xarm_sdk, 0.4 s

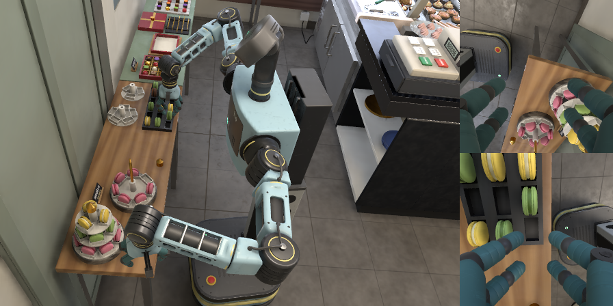R 299 -367 100, 0 1 -100, -98 21 0, 24, tips 19 -20 131, 19 20 131, -19 20 131, -19 -20 131. L 411 373 241, 2 -21 -98, 99 11 0, 63, tips 19 40 131, 19 -40 131, -19 -40 131, -19 40 131. Base. Camera 378 896 1203, -19 -66 -73, -98 16 11
right.set_servo_cartesian([298.8, -366.8, 99.6, 179.8, 0.5, -102.1])
right.set_gripper_position(184)
right.move_thumb(18.6, -20.1, 131.0)
right.move_index(18.6, 20.3, 131.2)
right.move_middle(-18.6, 19.9, 131.4)
right.move_ring(-18.6, -20.4, 130.7)
left.set_servo_cartesian([411.0, 372.8, 241.3, 179.9, 11.9, 96.5])
left.set_gripper_position(483)
left.move_thumb(18.5, 39.8, 131.0)
left.move_index(18.6, -39.8, 131.5)
left.move_middle(-18.6, -39.8, 131.5)
left.move_ring(-18.6, 39.6, 131.3)
base.move(0.0, 0.0, 0.0)

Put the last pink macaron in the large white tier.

right.set_servo_cartesian([277.7, -509.0, 93.8, 179.8, 0.0, -101.0])
right.set_gripper_position(186)
right.move_thumb(18.6, -19.9, 130.9)
right.move_index(18.6, 20.1, 131.0)
right.move_middle(-18.6, 19.7, 131.2)
right.move_ring(-18.6, -20.8, 130.7)
left.set_servo_cartesian([410.9, 372.7, 241.4, 179.9, 11.9, 96.5])
left.move_thumb(18.5, 39.7, 131.4)
left.move_index(18.6, -40.2, 131.5)
left.move_middle(-18.6, -40.2, 131.5)
left.move_ring(-18.6, 40.0, 131.4)
